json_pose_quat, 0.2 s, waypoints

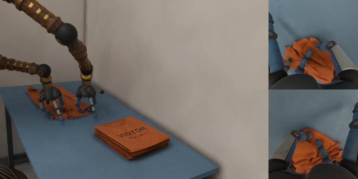R 603 -300 819, 0 0 -100, -99 17 0, 21, tips 0 -19 179, 146 0 157, 1 21 179, -146 0 157. L 410 -246 825, 21 -3 -98, -96 17 -21, 20, tips 0 20 178, 146 0 157, 0 -20 179, -146 0 157. Base. Camera -290 -1683 1489, 66 69 -30, 74 -67 7
{"right": {"position": [0.603, -0.300, 0.819], "rotation": [0.002, 0.646, -0.764, -0.001], "gripper": 0.021, "thumb": [0.000, -0.019, 0.179], "index": [0.146, 0.000, 0.157], "middle": [0.001, 0.021, 0.179], "ring": [-0.146, 0.000, 0.157]}, "left": {"position": [0.410, -0.246, 0.825], "rotation": [0.070, -0.640, 0.761, -0.080], "gripper": 0.020, "thumb": [0.000, 0.020, 0.178], "index": [0.146, 0.000, 0.157], "middle": [0.000, -0.020, 0.179], "ring": [-0.146, 0.000, 0.157]}, "base": [0.000, 0.000, 0.000]}

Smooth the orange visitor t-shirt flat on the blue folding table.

{"right": {"position": [0.610, -0.302, 0.817], "rotation": [0.002, 0.645, -0.764, 0.001], "gripper": 0.027, "thumb": [0.000, -0.023, 0.180], "index": [0.146, 0.000, 0.158], "middle": [0.001, 0.023, 0.180]}, "left": {"position": [0.406, -0.246, 0.823], "gripper": 0.023, "thumb": [0.000, 0.023, 0.180], "middle": [0.000, -0.021, 0.179]}}
